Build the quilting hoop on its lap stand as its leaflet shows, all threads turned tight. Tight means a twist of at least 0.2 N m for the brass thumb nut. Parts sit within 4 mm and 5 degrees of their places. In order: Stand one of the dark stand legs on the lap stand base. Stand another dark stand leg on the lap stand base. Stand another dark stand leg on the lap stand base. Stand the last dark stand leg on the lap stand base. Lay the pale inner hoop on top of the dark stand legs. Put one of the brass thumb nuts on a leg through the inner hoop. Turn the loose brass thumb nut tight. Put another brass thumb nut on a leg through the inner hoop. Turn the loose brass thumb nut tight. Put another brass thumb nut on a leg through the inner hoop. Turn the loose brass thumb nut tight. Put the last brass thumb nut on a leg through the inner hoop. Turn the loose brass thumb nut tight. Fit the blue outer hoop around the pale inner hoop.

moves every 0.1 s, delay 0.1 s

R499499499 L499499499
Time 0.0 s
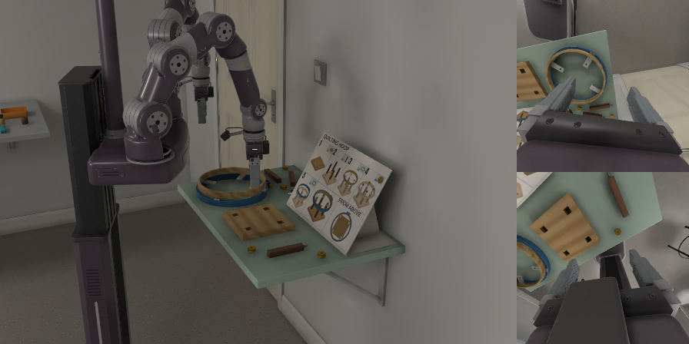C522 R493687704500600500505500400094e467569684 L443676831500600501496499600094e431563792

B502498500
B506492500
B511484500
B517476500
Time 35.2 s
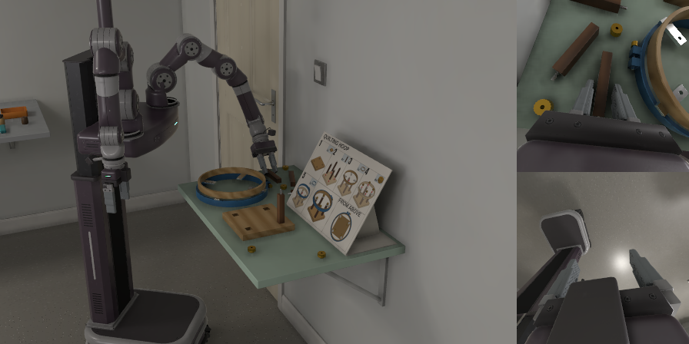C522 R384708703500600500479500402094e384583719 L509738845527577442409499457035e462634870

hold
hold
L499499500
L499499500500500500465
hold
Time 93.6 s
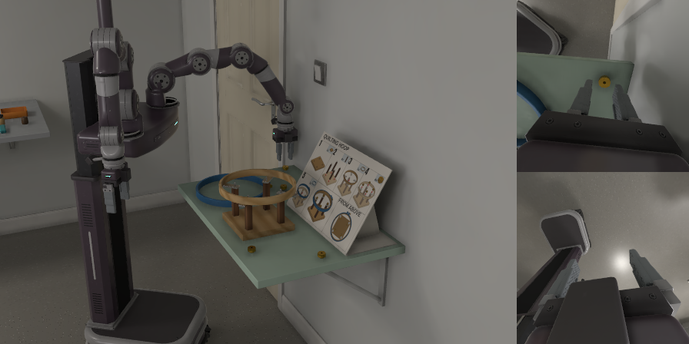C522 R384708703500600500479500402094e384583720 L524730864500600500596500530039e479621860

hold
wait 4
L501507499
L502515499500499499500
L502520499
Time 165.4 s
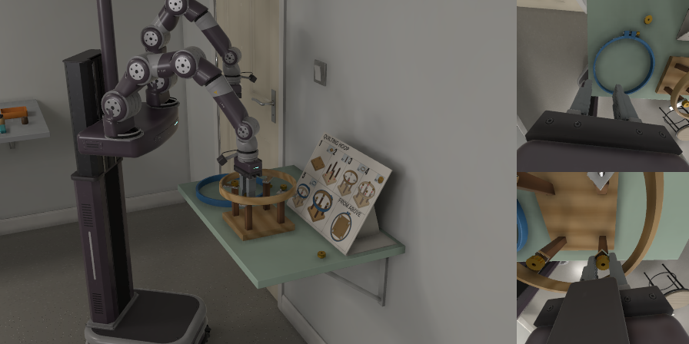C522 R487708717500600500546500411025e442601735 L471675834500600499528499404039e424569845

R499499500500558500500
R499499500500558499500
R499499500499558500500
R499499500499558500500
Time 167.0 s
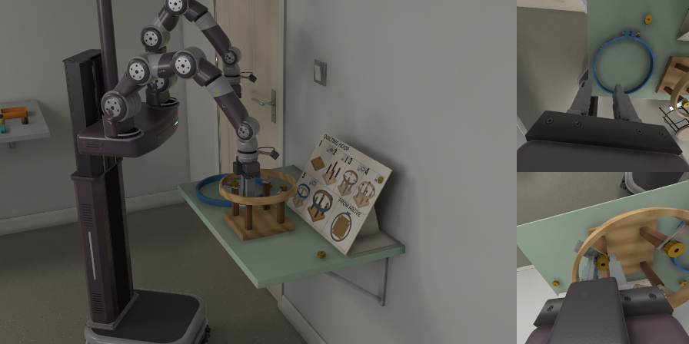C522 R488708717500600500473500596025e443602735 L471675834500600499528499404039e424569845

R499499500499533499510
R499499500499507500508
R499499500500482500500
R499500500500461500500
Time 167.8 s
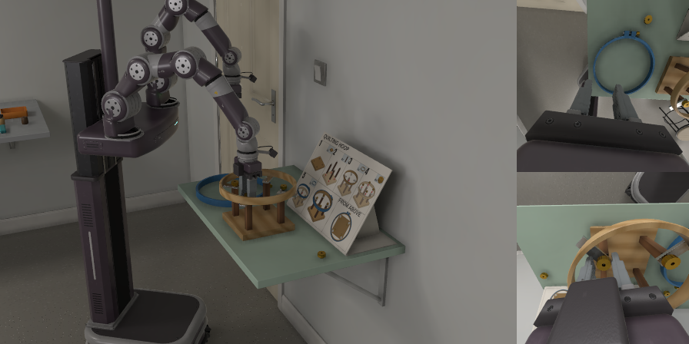C522 R488708717500600499437500577033e442601735 L471675834500600499528499404039e424569845

R499499501500442500500
R499499500500443500500
R499499500500443500500
R499499500500442500500
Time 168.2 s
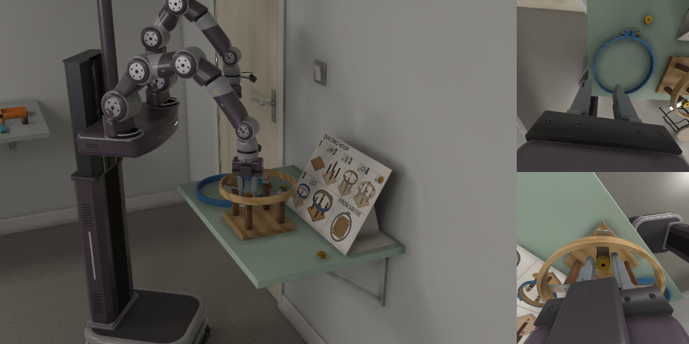C522 R487708717500600499400500495033e442601735 L471675834500600499528499404039e424569845

R499499501501442500500
R499499501501442500500
R499499500500442500500
R499499500500442500500
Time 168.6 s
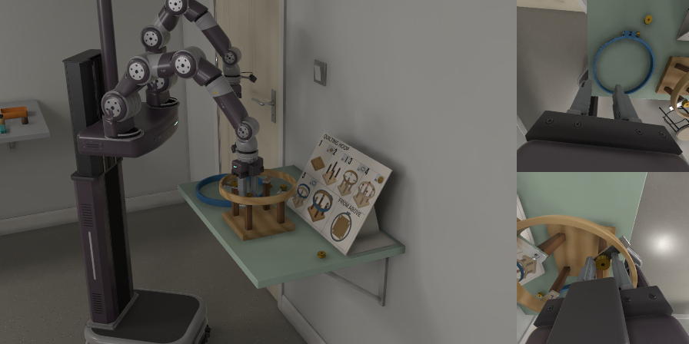C522 R487708717500600500429500430033e442601735 L471675834500600499528499404039e424569845

R499499500500443500500
R499499500500443500500
R499499500500442500500
R499499501500442500500
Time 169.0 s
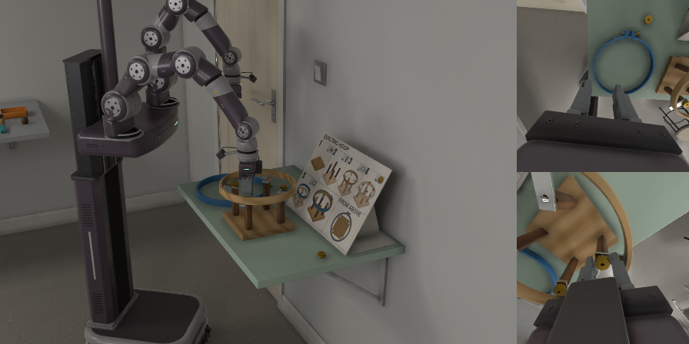C522 R487708717500600499504499400033e442601735 L471675834500600499528499404039e424569845

R499499501500442500500
R499500501500443500500
R499499500500443500500
R499499500500442499500
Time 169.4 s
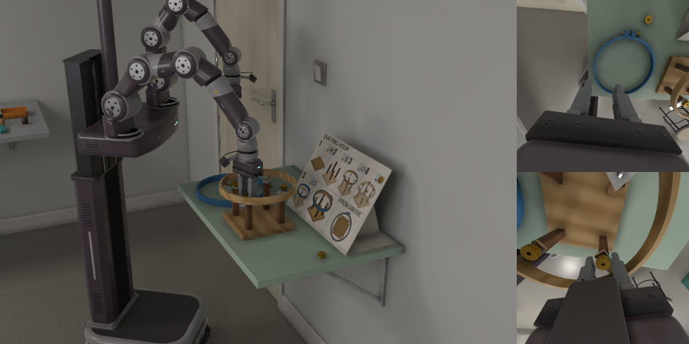C522 R487708717500600499576500435033e442601735 L471675834500600499528499404039e424569845

R499499500500442499500
R499499500500442500500
R500499500500444500500
R500499501500454500500
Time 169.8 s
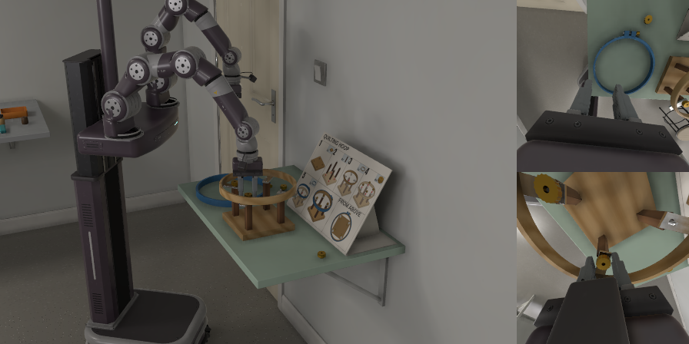C522 R487708717500600499599500513033e442601735 L470675834500600499528499404039e424569845

R499499501500466500500
R499499500500482500500
hold
R499499500500499499500
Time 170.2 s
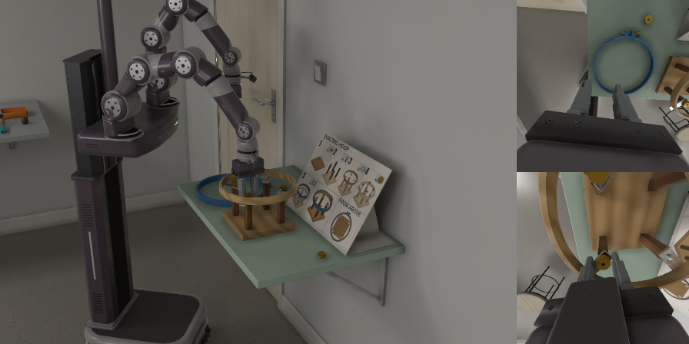C522 R488708717500600499585501552033e443601735 L471675834500600499528499404039e424569845

hold
hold
R499499501500512500467
R499499501500525500500
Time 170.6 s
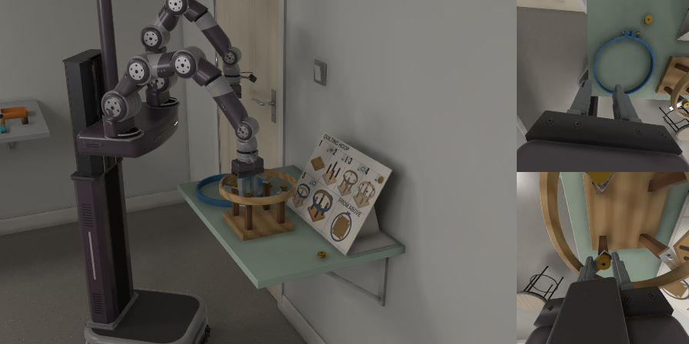C522 R488708717500600499588500547024e442601735 L471675834500600499528499404039e424569845

R499499500500540500500
R499499500500549500500
R499499500500554500500
R499499500500555500500
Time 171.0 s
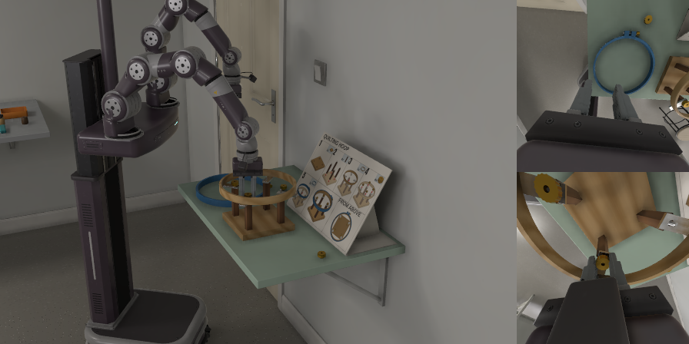C522 R487708717500600499600500494025e442601735 L471675834500600499528499404039e424569845

R500499500500556500500
R500499500500556500500
R500499500499555500500
R499500500499555500500
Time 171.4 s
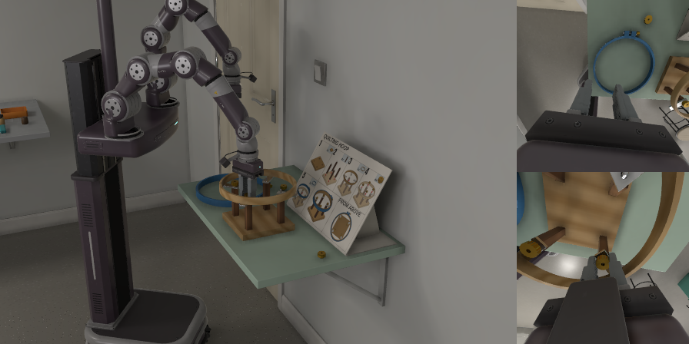C522 R487708717500600500565500424025e443601735 L471675834500600499528499404039e424569845

R499500500499555499500
R499500500499555499500
R500500500500555500500
R500500500500554500500
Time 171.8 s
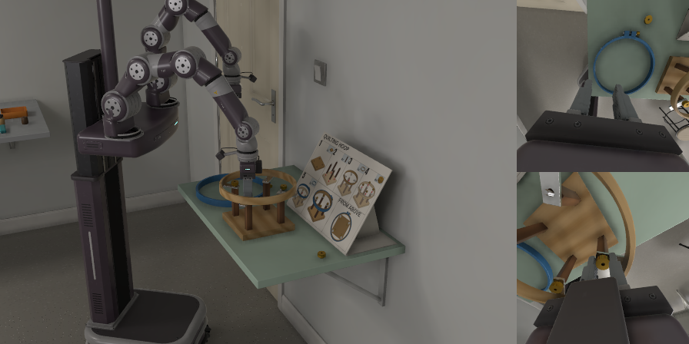C522 R487708717500600499492499400025e442601735 L470675834500600499528499404039e424569845

R499499500500545500500
R499499500499535499500
R499499499499526499500
R499499499500520500500
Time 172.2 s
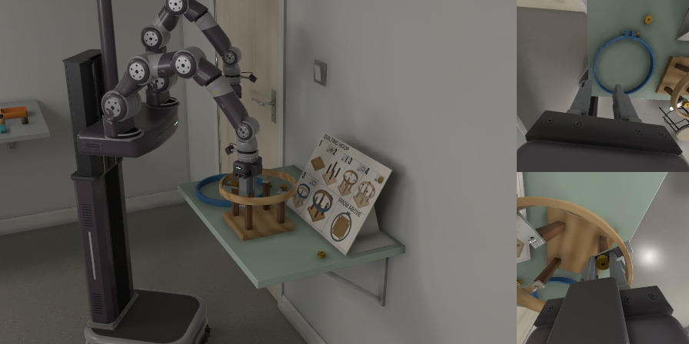C522 R487708717500600499437499422025e442601735 L471675834500600499528499404039e424569845

R499499499500517500500
R499499499500516500500
R499499499500513500500
R499499499500509500500
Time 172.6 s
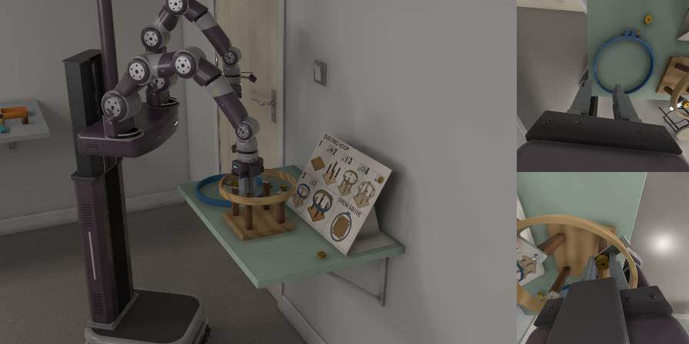C522 R487708717500600500420500440025e442601735 L471675834500600499528499404039e424569845

R499499499499506500500
R499499500499506500500
R499499500500506500500
R499499500500506500500
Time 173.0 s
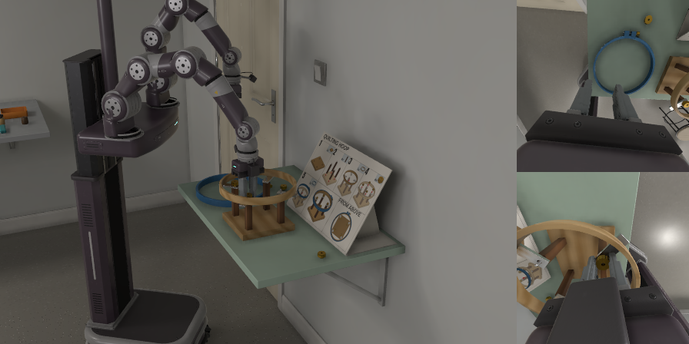C522 R488708717500600499415499447025e442601735 L471675834500600499528499404039e424569845

R499499500500499500500
hold
hold
hold
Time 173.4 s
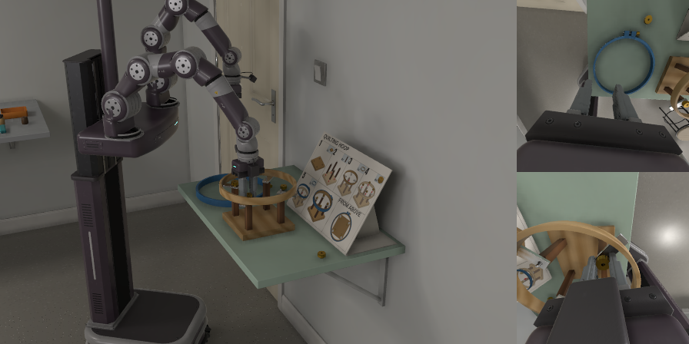C522 R488708717500600499415500448025e443601735 L471675834500600499528499404039e424569845

hold
R499499500500509500500
R499499500500519500500
R499499500500527500500
R498499500500528500500
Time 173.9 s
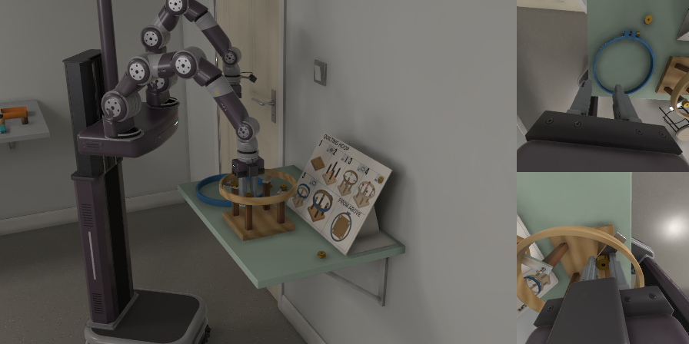C522 R488708717500600500407500462025e443601735 L471675834500600499528499404039e424569845

R498499500499524500500
R499499500499517500500
R499499501500509500500
hold
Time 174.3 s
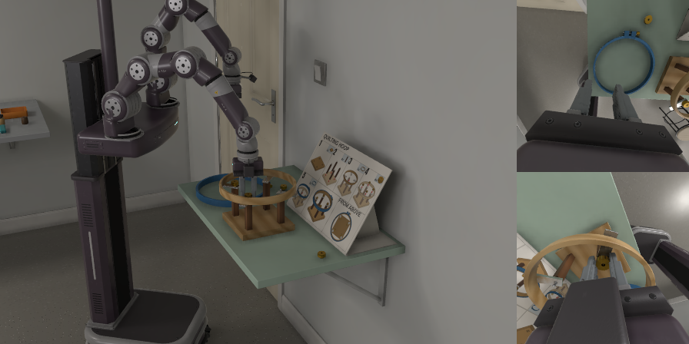C522 R488708717500600499400500492025e443601735 L471675834500600499528499404039e424569845

R499499500500501500500
hold
hold
hold
hold
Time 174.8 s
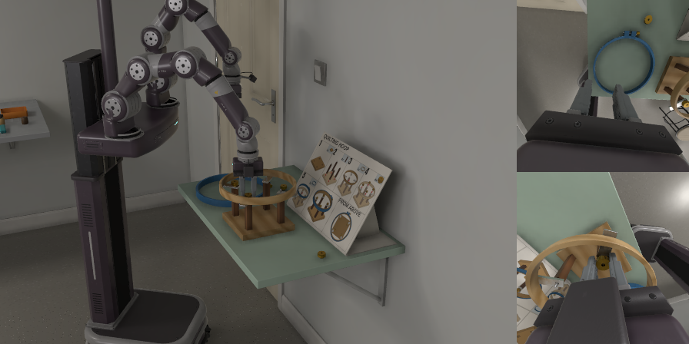C522 R488708717500600499400500493025e443601735 L471675834500600499528499404039e424569845

hold
hold
hold
R498499500500500500514
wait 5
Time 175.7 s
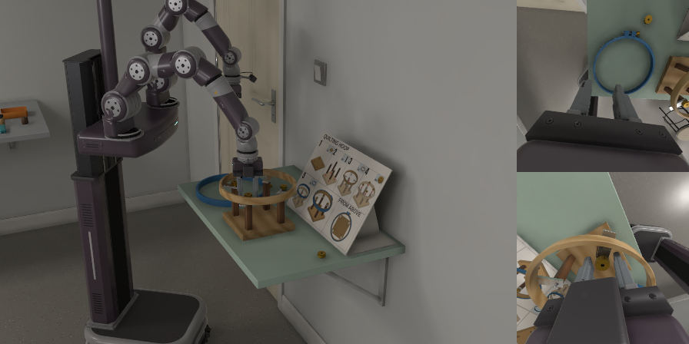C522 R487708717500600499400500493039e442601735 L471675834500600499528499404039e424569845

R500494500
R499487500
R499479500
R499474501
R500476500
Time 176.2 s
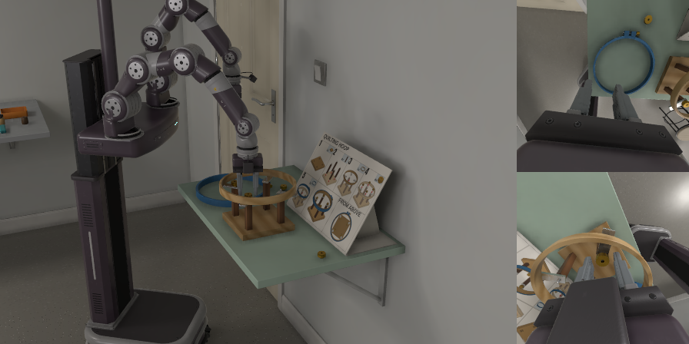C522 R487704717500600499400500493039e441598736 L471675834500600499528499404039e424569845

R499483500
R499491500
hold
hold
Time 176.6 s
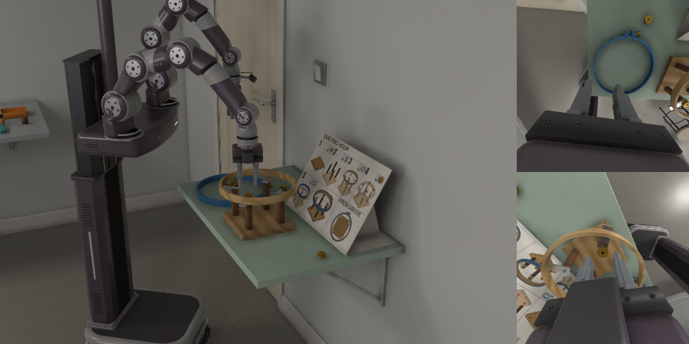C522 R487697717500600499400500494039e438594736 L471675834500600499528499404039e424569845

hold
B500500501
B501496508
B503490520
B506483535
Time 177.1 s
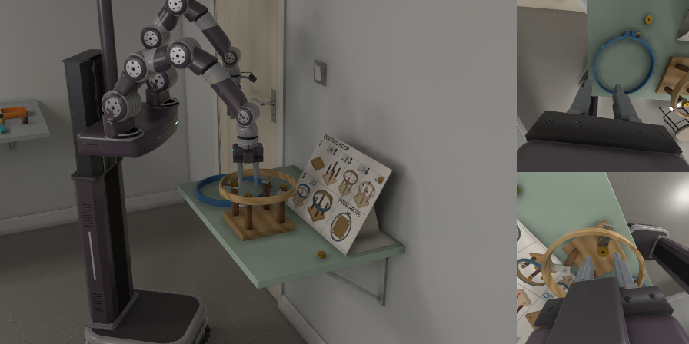C522 R488696718500600499400500493039e439594736 L470675835500600499529499404039e424569845

B509477549
B511471561
B513467569
B514465574
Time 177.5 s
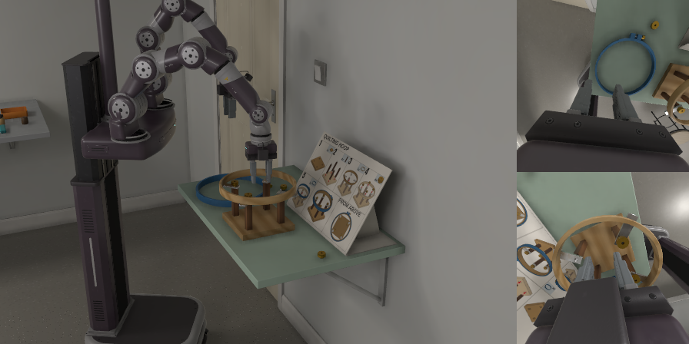C522 R503697725500600499403500477039e453594736 L467675838500600499544499410039e419569840

R499499500 B514464575
B514465574
B513467570
B511471562
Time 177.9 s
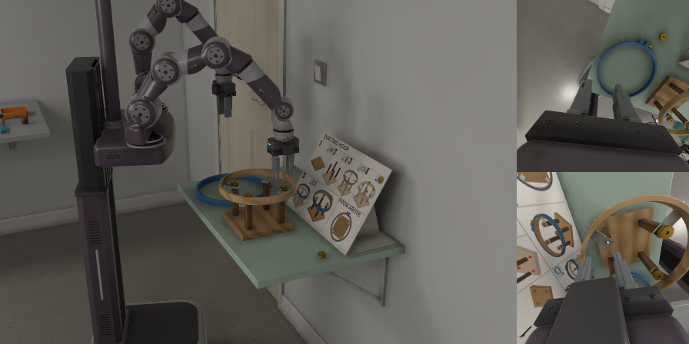C522 R519697736500600499409500459039e466594737 L462675840500600499560499420039e415569834

B509476551
B507483538
B504489523
hold
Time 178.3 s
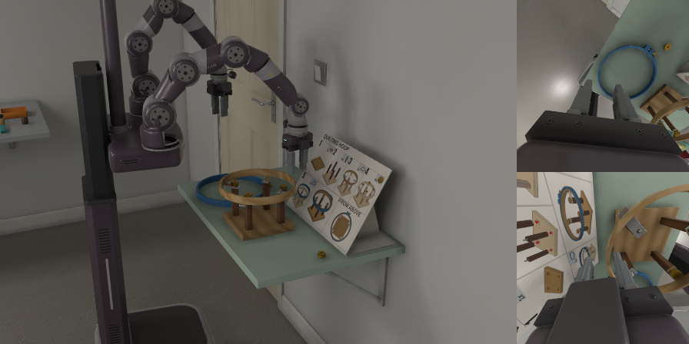C522 R530697747500600499416500446039e478594741 L458675841500600499571499430039e412569829

hold
hold
hold
hold
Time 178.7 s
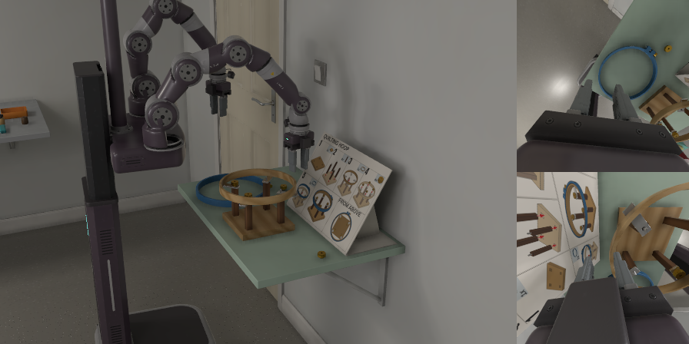C522 R530696749500600499417500444039e479594741 L457675842500600499572499431039e412569828

hold
hold
hold
R497500507500497500500
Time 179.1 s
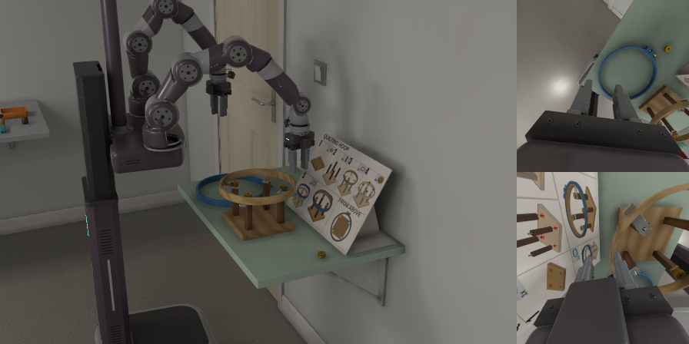C522 R531697749500600499417500445039e479594741 L458675842500600499572499431039e412569828

R496501515500493500500
R494502524500488500500
R493503531500484500500
R492504536500482500500
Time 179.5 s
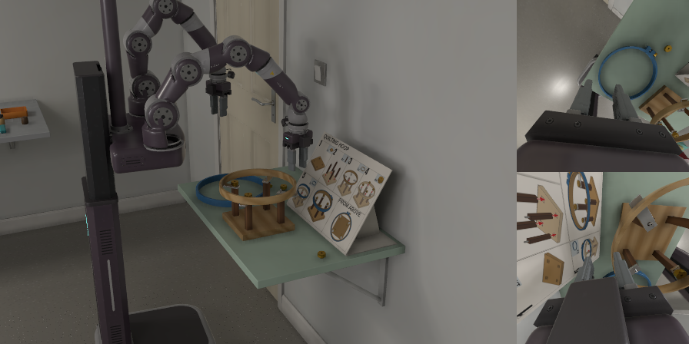C522 R530697754500600499422499437039e478595744 L457675842500600499572499431039e412569828

R492505537501482500500
R492506537501482500500
R492507537501482500500
R491508536501482500500
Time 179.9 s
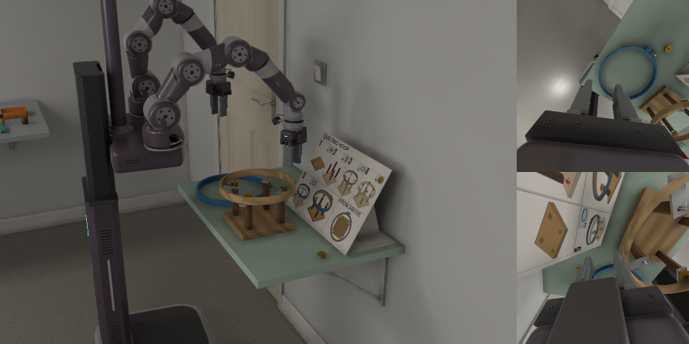C522 R527700770500600499441499419039e478597753 L457675842500600499572499431039e412569828

R492509536501482500500
R492510535501482500500
R492511535501482500500
R492513534501482500500
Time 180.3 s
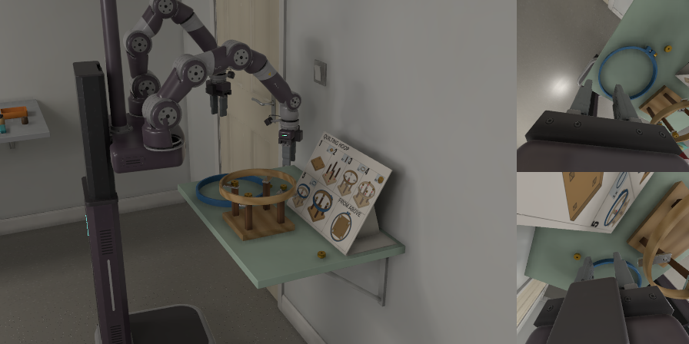C522 R524704785500600499465499406039e477601761 L457675842500600499572499431039e412569828

R492515533500482499500
R493517532501482499500
R493519531501482500500
R494522529501482500500
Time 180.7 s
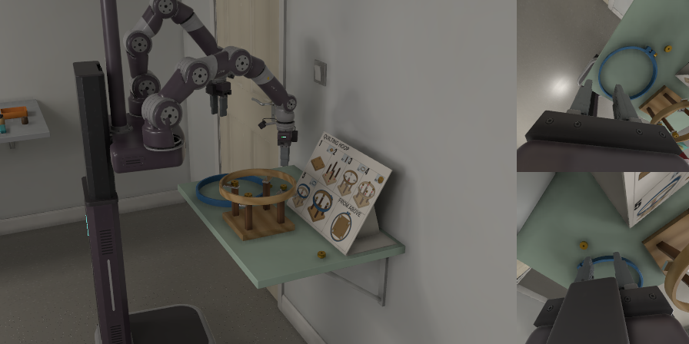C522 R521710799500600499490499400039e477609770 L457675842500600499572499431039e412569828

R494525527501481500500
R495528522501482500500
R496530516501483500500
R497526510501487499500
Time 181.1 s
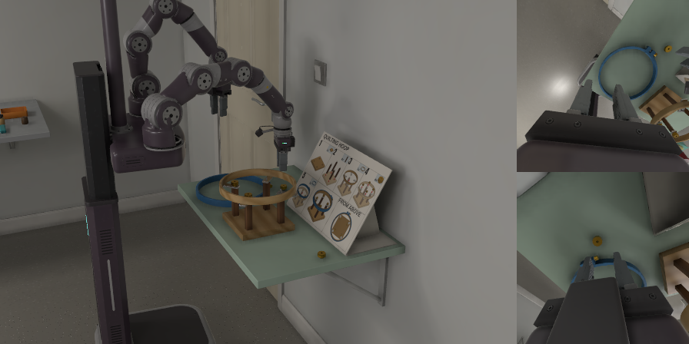C522 R519722812500600499520499402039e477623779 L457675842500600499572499431039e412569828

R498519504501491499500
R499510501
hold
R500500499500500500500
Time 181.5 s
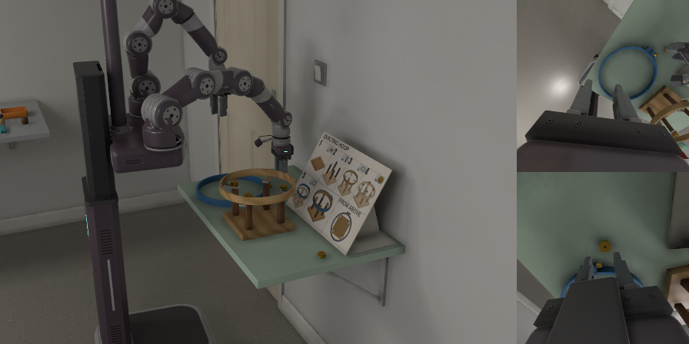C522 R519729814500600500531500405039e477628780 L457675842500600499572499431039e412569828

hold
hold
hold
hold
hold
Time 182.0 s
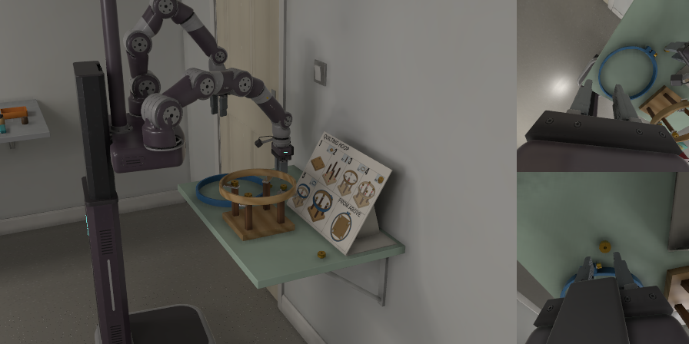C522 R519730814500600500531500405039e477628780 L457675842500600499572499431039e412569828

R502502498
R505506498
R506510497
R506512497501499500500
R504515498
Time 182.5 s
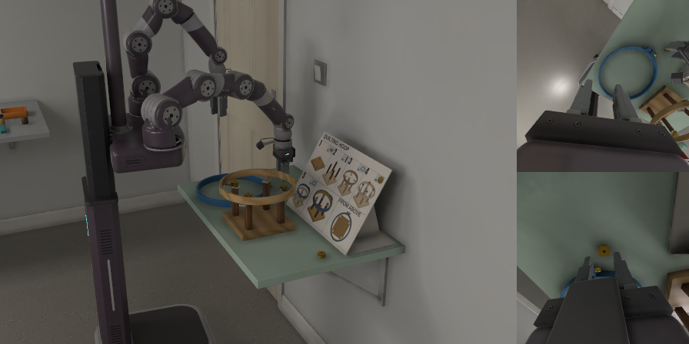C522 R521732814500600500531500405039e478631780 L457675842500600499572499431039e412569828

R501517499
R499516499
R499511499
R499506499
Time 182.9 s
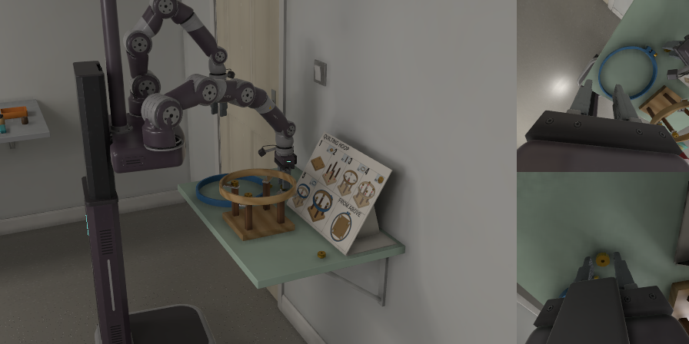C522 R522739813500600500532500405039e480638780 L457675842500600499572499431039e412569828

R500502500
hold
hold
R499499499
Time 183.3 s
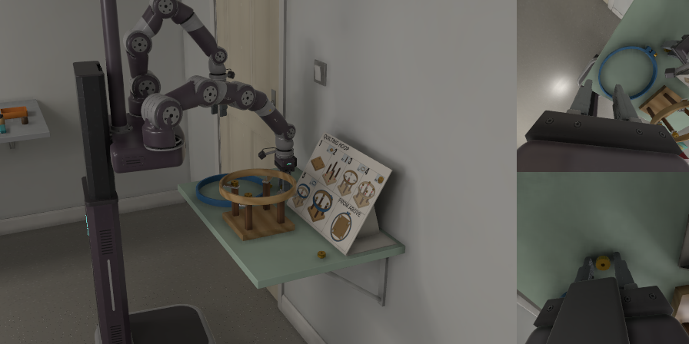C522 R522741813500600501532501405039e480640780 L457675842500600499572499431039e412569828

R499499499500500500461
hold
hold
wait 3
R499491498
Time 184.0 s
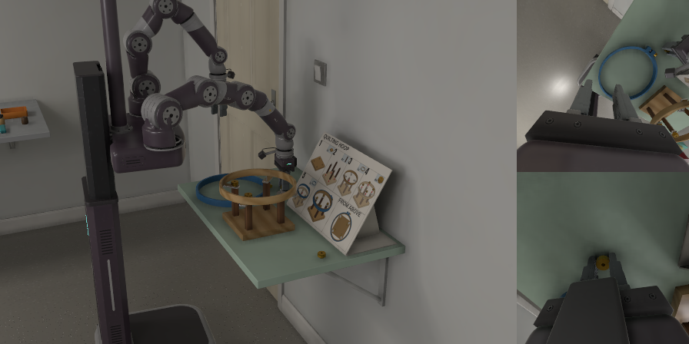C522 R522741813500600500532500405025e480640780 L457675842500600499572499431039e412569828

R498481495500498500500
R496469488500494500500
R493461480500490500500
R491457473500487500500
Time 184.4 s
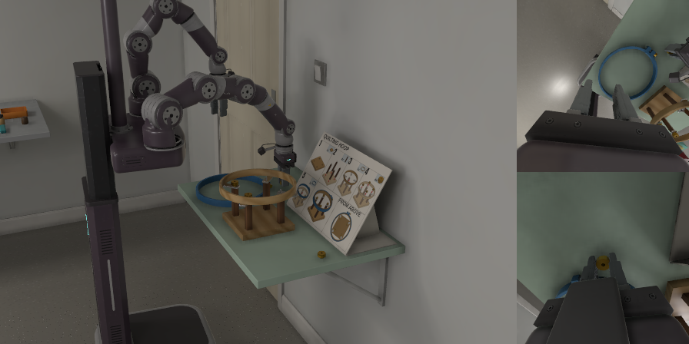C522 R521735811500600501535501406025e479632779 L457675842500600499572499431039e412569828

R489458468499484500500
R488460465499482501500
R488462463499482501500
R488464461499482501500
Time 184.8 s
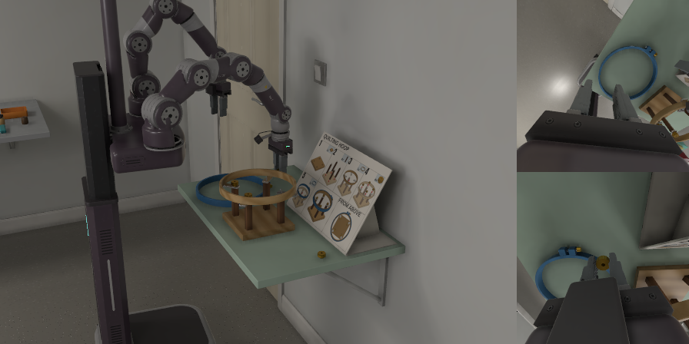C522 R517718799501600501555500416025e476611771 L457675842500600499572499431039e412569828

R487466460499482500500
R486469458499482500500
R486471457499482501500
R485475455499482501500
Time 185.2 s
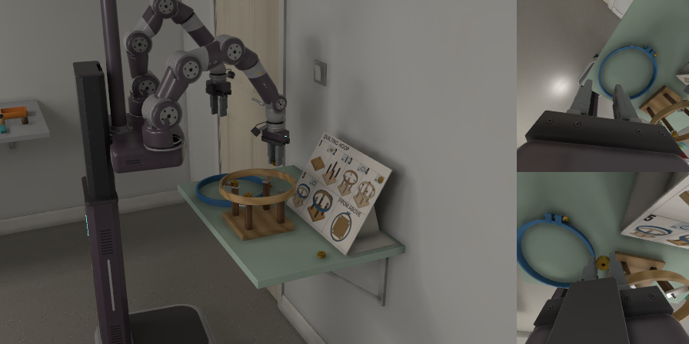C522 R512704783501600501574500433025e471595760 L457675842500600499572499431039e412569828

R485481454499483500500
R485493455499483500500
R486504459499485500500
R490513471499489500500
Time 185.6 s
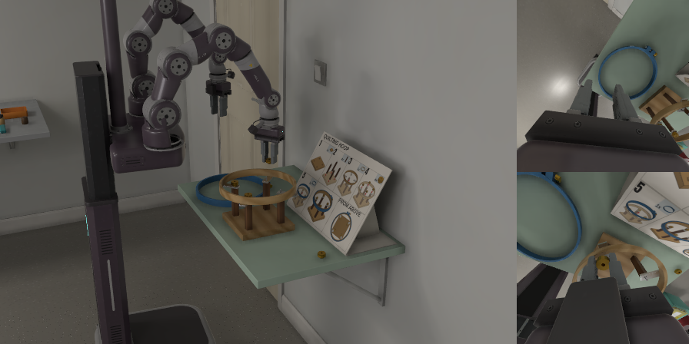C522 R506697765501600501589500454025e465585749 L457675842500600499572499431039e412569828

R494515483499493500500
R498510493
hold
hold
